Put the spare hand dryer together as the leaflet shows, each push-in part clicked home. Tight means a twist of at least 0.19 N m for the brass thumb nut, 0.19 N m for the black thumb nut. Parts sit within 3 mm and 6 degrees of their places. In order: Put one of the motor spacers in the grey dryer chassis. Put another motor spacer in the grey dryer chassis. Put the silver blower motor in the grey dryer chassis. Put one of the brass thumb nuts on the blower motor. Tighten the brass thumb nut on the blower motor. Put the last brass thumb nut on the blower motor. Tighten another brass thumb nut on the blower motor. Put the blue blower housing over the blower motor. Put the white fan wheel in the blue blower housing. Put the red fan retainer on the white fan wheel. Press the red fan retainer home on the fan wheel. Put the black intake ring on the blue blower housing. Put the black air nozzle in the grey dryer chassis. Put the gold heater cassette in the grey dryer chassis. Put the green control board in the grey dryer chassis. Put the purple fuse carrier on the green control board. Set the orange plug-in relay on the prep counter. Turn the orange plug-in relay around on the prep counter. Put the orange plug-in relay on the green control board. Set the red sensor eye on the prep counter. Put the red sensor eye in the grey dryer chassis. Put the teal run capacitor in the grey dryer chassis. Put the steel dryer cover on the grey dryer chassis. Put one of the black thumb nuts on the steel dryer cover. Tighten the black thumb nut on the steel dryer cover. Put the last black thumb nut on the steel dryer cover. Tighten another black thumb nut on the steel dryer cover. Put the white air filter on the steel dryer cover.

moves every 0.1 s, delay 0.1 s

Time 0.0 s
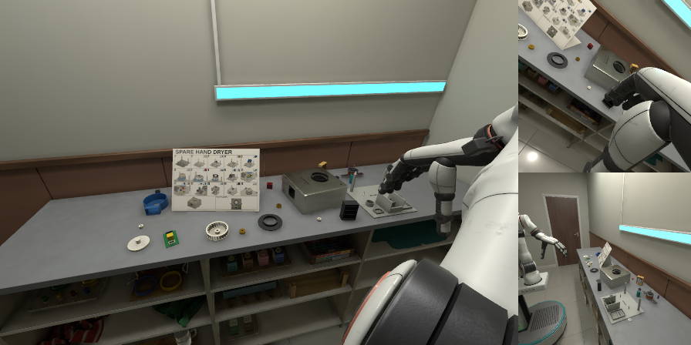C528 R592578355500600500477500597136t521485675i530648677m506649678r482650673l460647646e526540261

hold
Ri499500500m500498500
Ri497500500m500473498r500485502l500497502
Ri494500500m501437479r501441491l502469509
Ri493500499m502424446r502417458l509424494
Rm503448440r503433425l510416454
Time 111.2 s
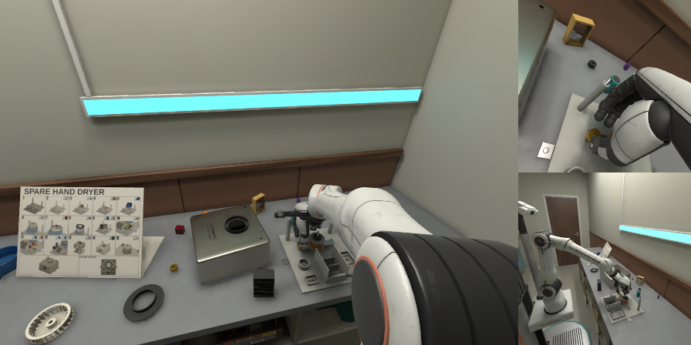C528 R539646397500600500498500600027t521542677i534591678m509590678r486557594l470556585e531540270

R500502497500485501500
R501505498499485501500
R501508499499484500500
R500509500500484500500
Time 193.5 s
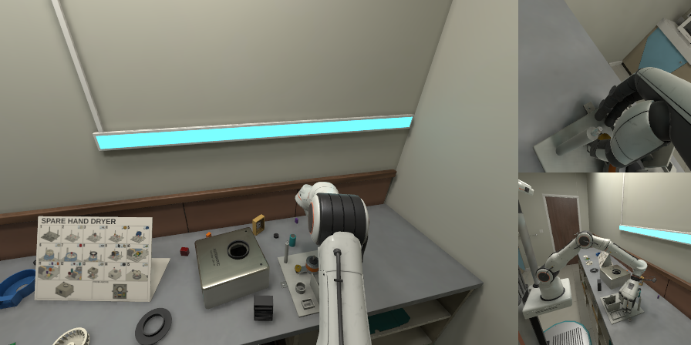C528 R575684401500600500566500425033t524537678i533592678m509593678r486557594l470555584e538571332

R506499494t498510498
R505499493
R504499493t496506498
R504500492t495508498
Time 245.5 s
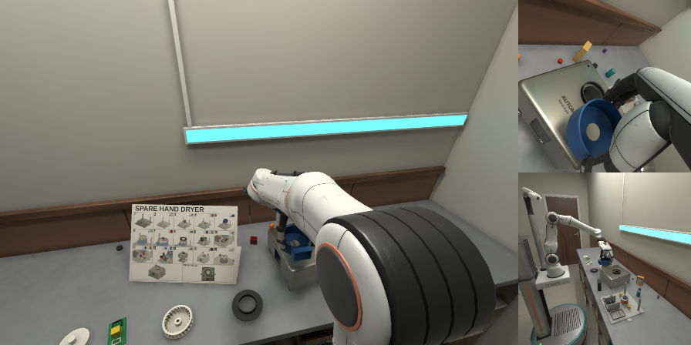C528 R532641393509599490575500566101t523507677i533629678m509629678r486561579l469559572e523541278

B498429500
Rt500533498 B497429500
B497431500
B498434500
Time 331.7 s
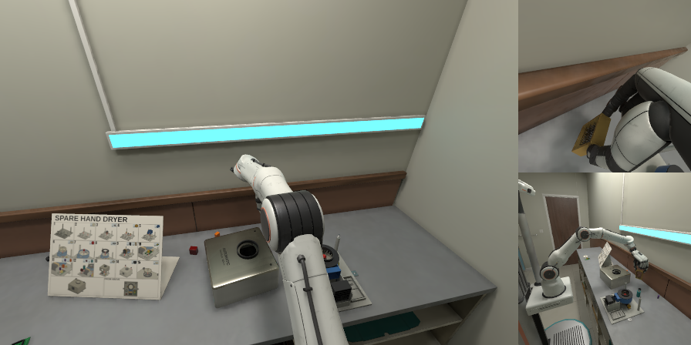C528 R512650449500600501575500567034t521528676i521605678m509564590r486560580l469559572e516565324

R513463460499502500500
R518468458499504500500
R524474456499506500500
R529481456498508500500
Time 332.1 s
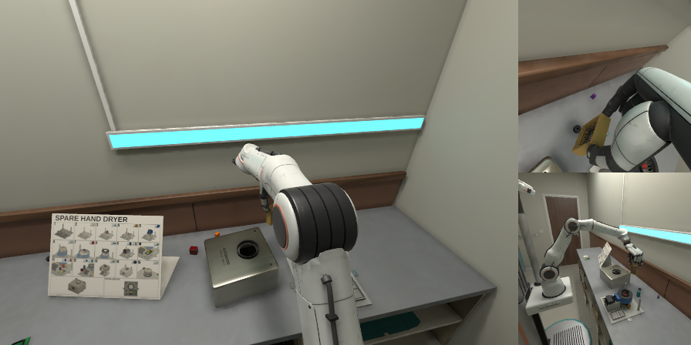C528 R517634432500600502577499564035t521528676i521605678m509564589r485561580l469559572e520551307

R534489457498510499500
R538495459498511499500
R540498459498512500500
R540499459499512500500
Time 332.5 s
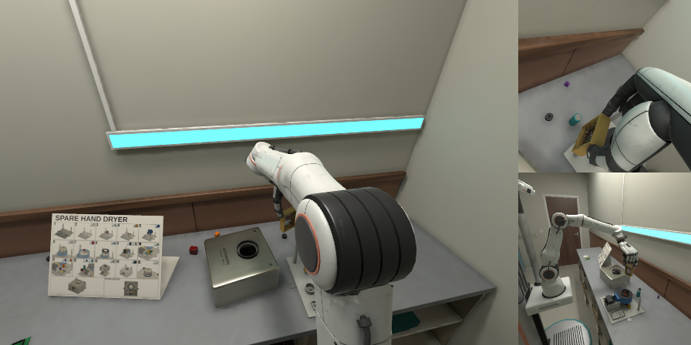C528 R531629414500600501585500553035t521528676i521605678m509564589r485561580l469559572e525544292

R540500458499512499500
R540500459498512499500
R540499460498512499500
R540500460499512499500
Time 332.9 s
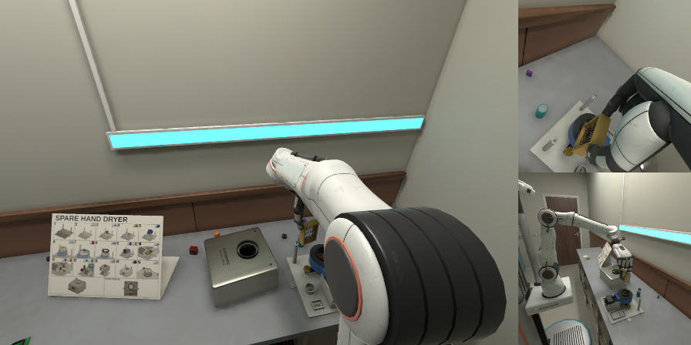C528 R550629394499600501594501535035t521528676i521605678m509564589r485561580l469559572e530540275

R539504460499513499500
R537510462498512499500
R527524472498508499500
R516537483499505499500
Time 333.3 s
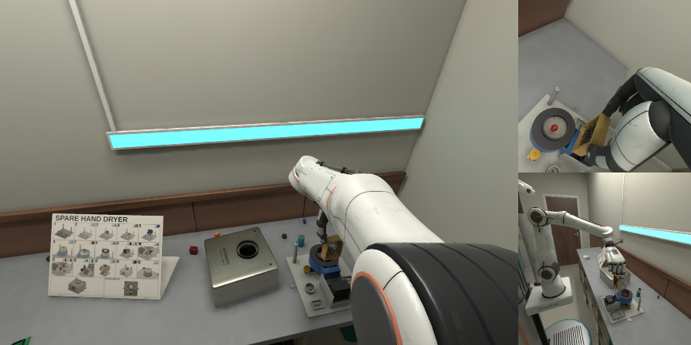C528 R566632378499600501598501519035t521528676i521605678m509564589r485561580l469559572e531539267

R507536493
R502526497499501499500
R500513499
hold
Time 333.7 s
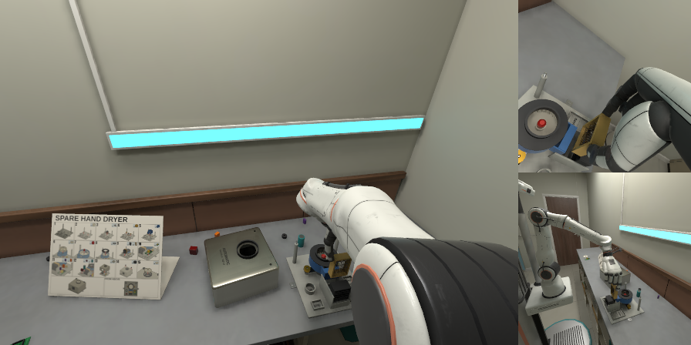C528 R569645375500600500599500516035t521528676i521605678m509564589r485561580l469559572e531540270

hold
hold
R500506499
R499513500500499501500
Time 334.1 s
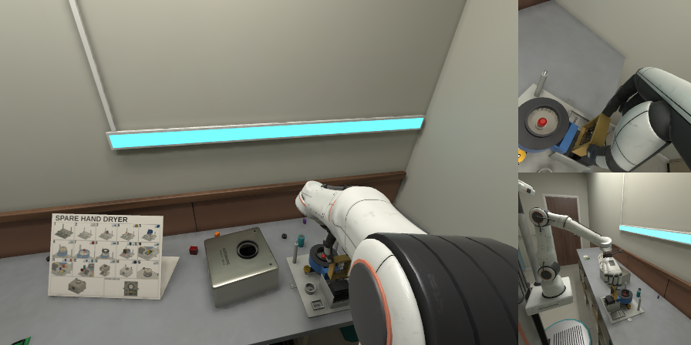C528 R569647375500600500599500516035t521528676i521605678m509564589r485561580l469559572e531540271

R499515500
R499512499
R499509499
R500507499500499500500
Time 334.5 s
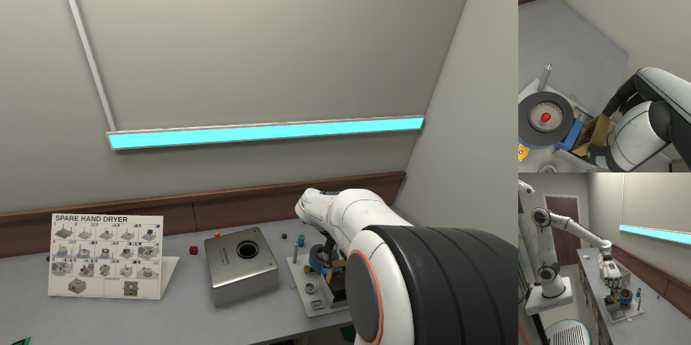C528 R568652375499600500599501517035t521528676i521605678m509564589r485561580l469559572e531540273

R500506500
R500506500
R500503499
hold
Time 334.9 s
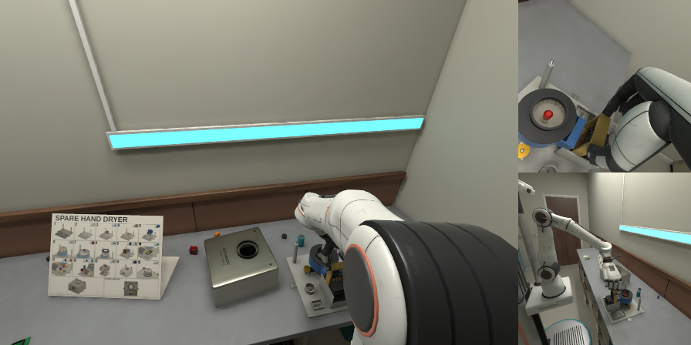C528 R568655375499600499598501517035t521528676i521605678m509564589r485561580l469559572e531540275

hold
hold
R500508500
R500516500
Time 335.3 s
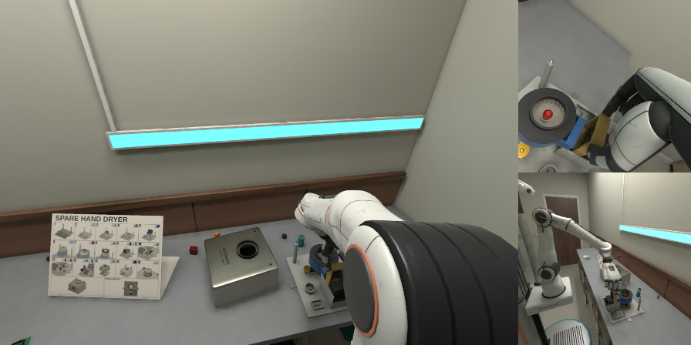C528 R568656375499600499598501517035t521528676i521605678m509564589r485561580l469559572e531540276

R500516499
R500513499
R500513499
R500515499
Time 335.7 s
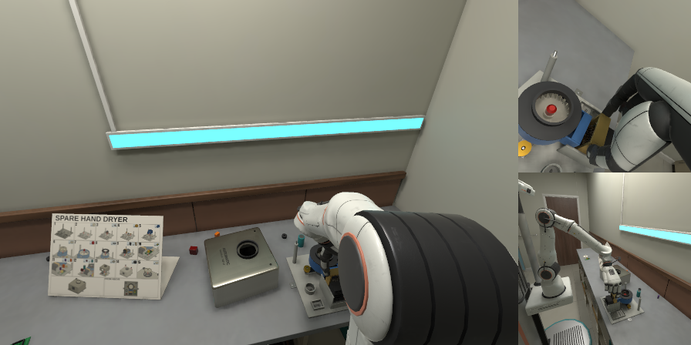C528 R568663375499600499598501517035t521528676i521605678m509564589r485561580l469559572e532540279

R500516499
R500516499
R500510499
Rt501537490
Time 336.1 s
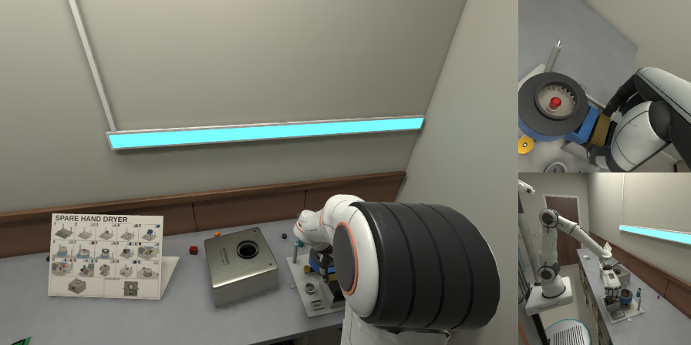C528 R568669375499600500598501517035t521528676i521604678m509564589r485561580l469559572e532541283

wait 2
R501501499t501519497i503481497
R501500499t501500500i500499500
Rt500499500i500501500
Rt500499500i500501500
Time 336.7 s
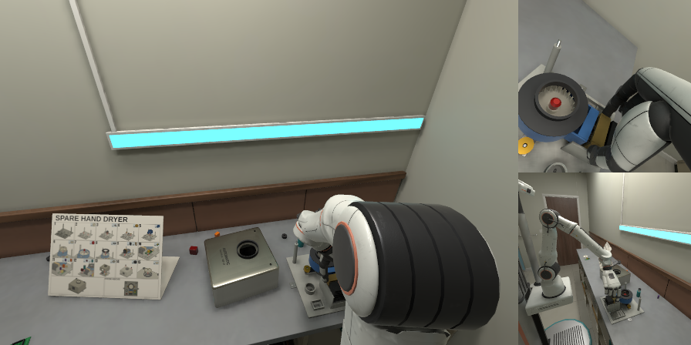C528 R568669375499600500598501517037t521526677i521606678m509564589r485561580l469559572e532541283

Rt500499500i500502500
Rt500498500i500502500
Rt500495500i500505500m500498506r500497504l501498503
Rt500496500i500503500m500497510r501496505l501496505
Rt500498500m500498511r500497509l501498507
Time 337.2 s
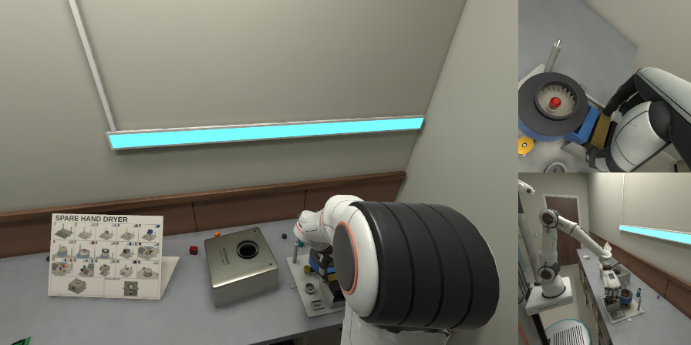C528 R568669375499600499598501517042t521523677i521609678m509563591r485560581l469559573e532541283

Rm500500509r500499507l501499505
Rt500501500m500501506r500500506
Rr500500503l500500502
Rr500500503l500500502
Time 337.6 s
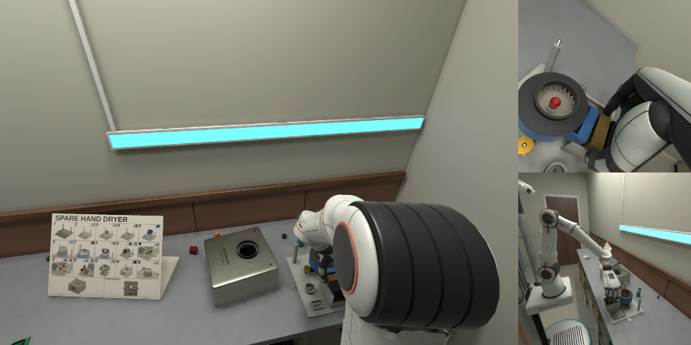C528 R568669375499600499598501517044t521521677i521611678m509562604r486557590l470556580e532541283

Rm500500501l501500502
Rr500500502l501500503
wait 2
R500495500
R500490500
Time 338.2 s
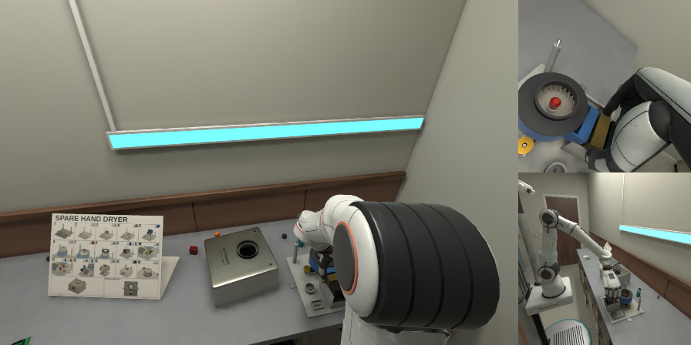C528 R568669375499600499598501517043t521522677i521611678m509562605r486557594l470556584e532541283

R500487499
R500486499
R500490500
R500496500
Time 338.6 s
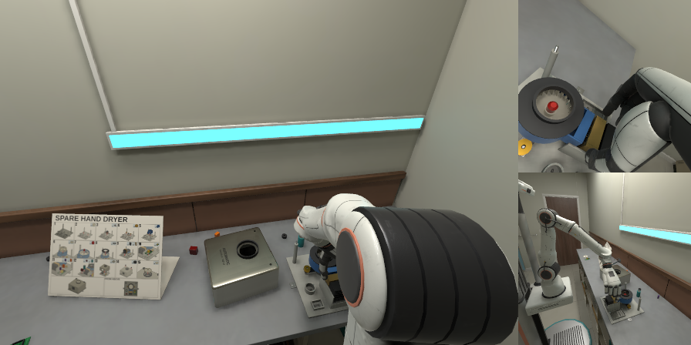C528 R568664375499600500598501517043t521522677i521611678m509562605r486557594l470556584e532541280

hold
hold
hold
R496489499t500502500i500499500
R490479498501498500500t500508500i500493500
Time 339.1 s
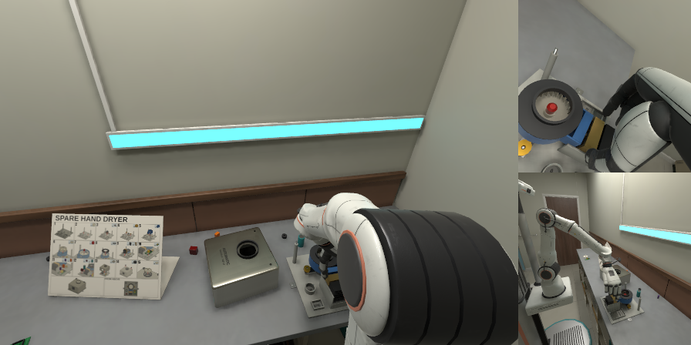C528 R568664375499600499598501517043t521522677i521611678m509562605r486557594l470556584e532541279

R474482494500494501500t500513500i500488500
R457492491500491501500t500511500i500488500
R449497490500490501500t501508499i501492499m500500499r500500498l500500499
R447499489500489502500t500499500i500499500m500500501r500500499l500499500
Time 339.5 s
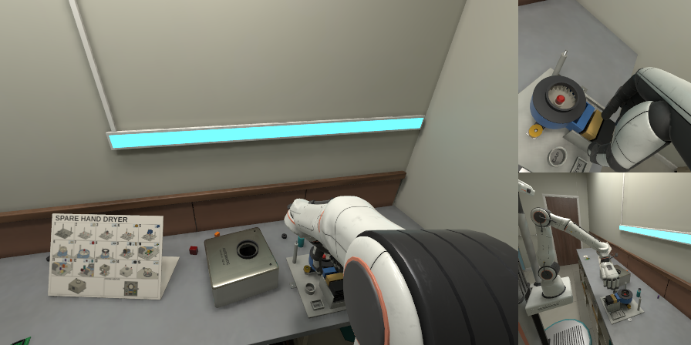C528 R557657373499600500597501525026t521533677i521600678m509562605r486557594l470556584e530540271

R447500489499488503500t500503499i500495499m499500500
R447499489499489503500t501516496i502482496m500500497r500501498l501500498
R447499489500489503500t500501500i500499500m500501500r500500501l501500500
R447499490500488503500t501511498i501490498m500500499r500500499l501501499
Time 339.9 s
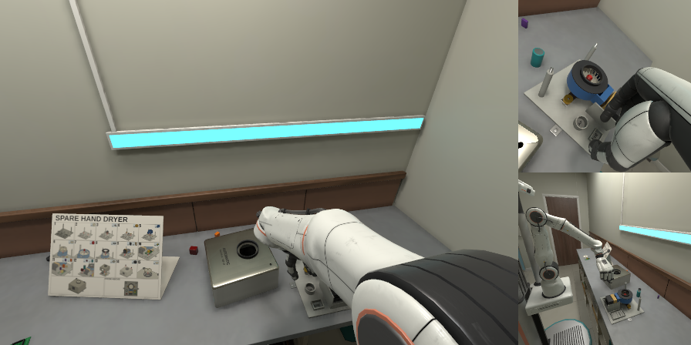C528 R534656369498600500591502541014t522540675i522591676m509562604r486557592l470555584e531539264

R447500490499488503500t499491502i498510502m500500502r500500502l500500502
R447500489499489503500l500500501
R447499489500489503500i499509502
R447499490500489503500t500497501
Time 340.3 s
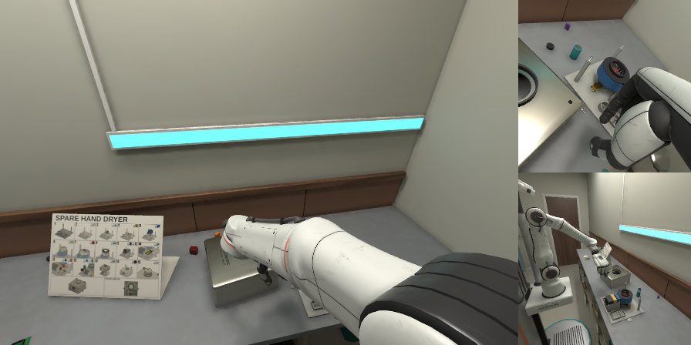C528 R510656364496600500583503556018t521539676i522594677m509562605r486557594l470555585e531539263

R447499490499488503500
R447499490499488503500
R446499489500489503500
R446499489500489503500
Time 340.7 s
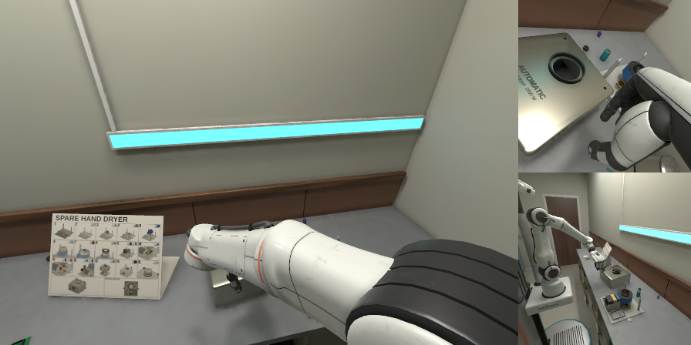C528 R487655360495600500572504569022t521536677i522597678m509562605r486557594l470555585e529539266

R448500490500488503500
R447499490500488503500
R448499490500489503500
R447499490500489503500
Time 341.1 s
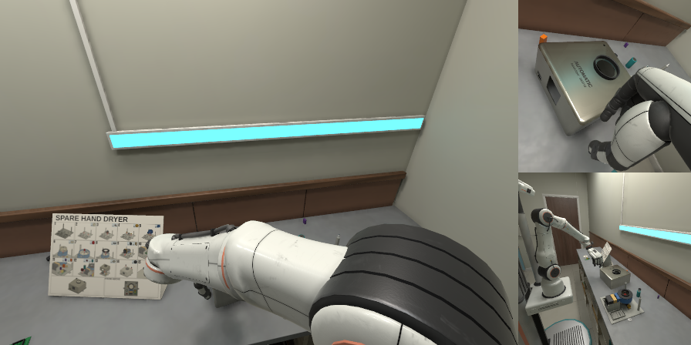C528 R464655355493600500560505580022t521536677i522597678m509562605r486557594l470555585e524540270

R448499490501488503500
R447499490501488503500
R447499490500489503500
R447499490500489503500
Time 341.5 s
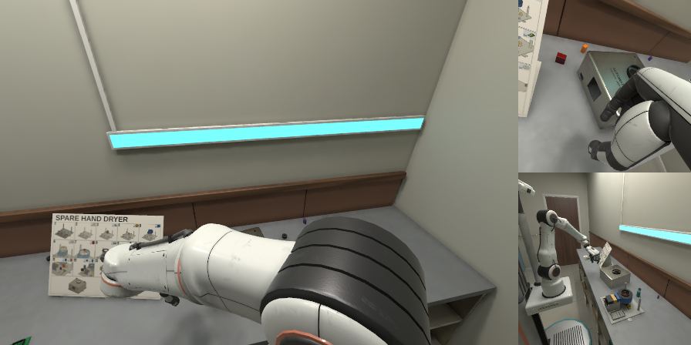C528 R440655351491600500545504589022t521536677i522597678m509562605r486557594l470555585e515541274

R447498490501488503500
R447498489501488503500
R448499490501489502500
R447499490501489502500
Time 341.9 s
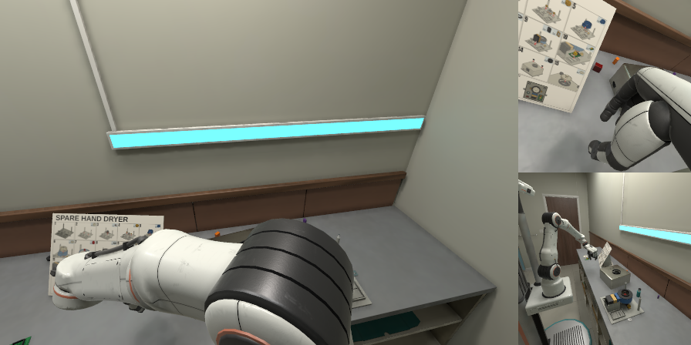C528 R417654347489599499529504595022t521536677i522597678m509562605r486557594l470555585e504544276

R446499490501488503500
R447499490501488503500
R448499489501489503500
R448498489502489503500
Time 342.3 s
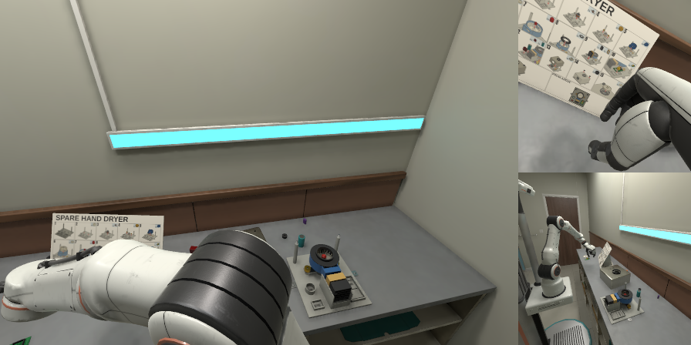C528 R390654342488599499511503599022t521536677i522597678m509562605r486557594l470555585e489551278

R447498490502489503500
R447499490501489503500
R447499490501489503500
R447499490502489503500
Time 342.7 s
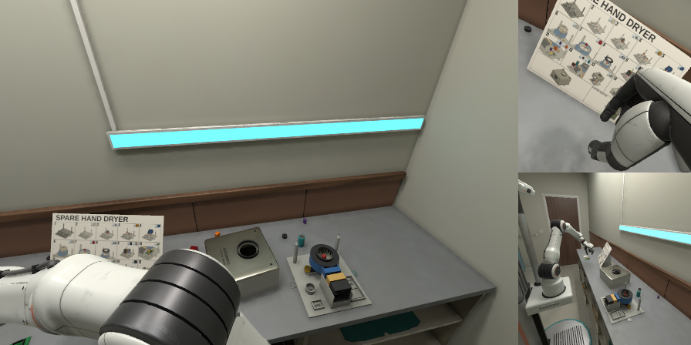C528 R367653337486599498495501600022t521536677i522597678m509562605r486557594l470555585e477560279

R446499489502488503500
R447500490502488503500
R448504490502489503500
R450512490502490503500
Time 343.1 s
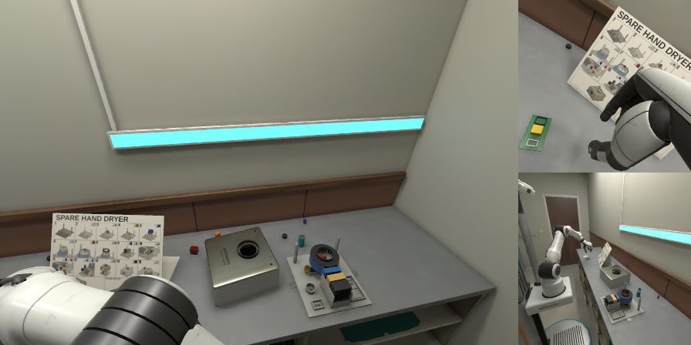C528 R343653333485599499477498597022t521536677i522597678m509562605r486557594l470555585e463573280

R456524492502491503500
R463535493501492503500
R475543495501494503500
R486544498501497503500
